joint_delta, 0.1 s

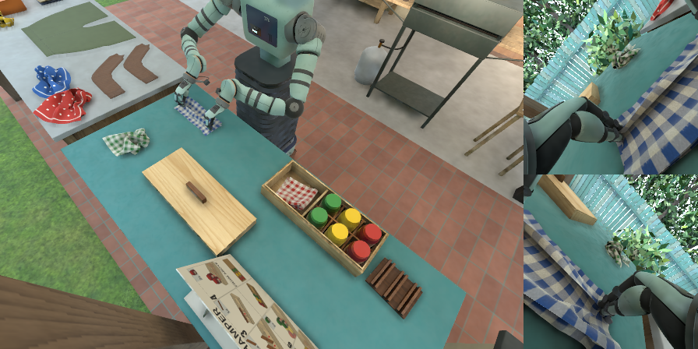R joints 41 39 -50 111 33 -90 93, 524 -130 800, 20 0 -98, 98 0 20, 0, tips 11 36 105, 21 39 105, 2 43 107. L joints 44 31 -52 106 32 -95 96, 527 81 800, 20 0 -98, -98 0 -20, 0, tips 14 -34 106, 22 -41 105, 4 -39 105. Torso joints 219. Base. Camera 1006 773 1646, -45 -33 -83, -68 73 7

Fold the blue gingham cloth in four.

R500500501503502497501500t502518494i496492496m501493496 L500500502503502496500500t500481493i495511496m500505497
